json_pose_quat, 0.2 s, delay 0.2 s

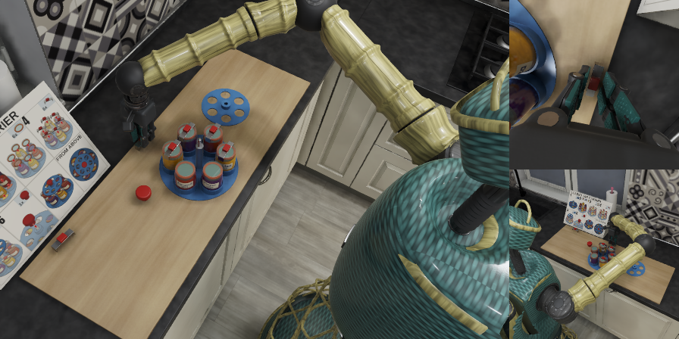R 842 -16 963, 0 0 -100, 100 4 0, 26. Base. Camera 234 544 2036, 22 -51 -83, -84 -54 11
{"arm": {"position": [0.842, -0.016, 0.963], "rotation": [0.001, -0.691, -0.723, -0.001], "gripper": 0.026}, "base": [0.000, 0.000, 0.000]}

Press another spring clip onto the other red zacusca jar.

{"arm": {"position": [0.841, -0.016, 0.971], "gripper": 0.000}}
